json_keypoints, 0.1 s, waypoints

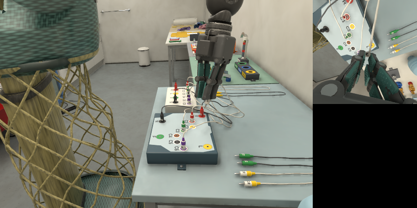R 486 -395 198, -22 -15 -96, 55 -84 1, 11. Base. Camera 290 -896 424, 10 90 -43, 99 -15 -7
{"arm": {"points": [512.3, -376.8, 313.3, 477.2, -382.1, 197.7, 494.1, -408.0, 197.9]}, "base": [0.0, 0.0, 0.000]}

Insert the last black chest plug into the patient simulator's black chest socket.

{"arm": {"points": [441.0, -401.3, 306.5, 431.4, -396.5, 186.6, 442.8, -413.1, 186.7]}, "base": [0.3, 0.0, 0.000]}
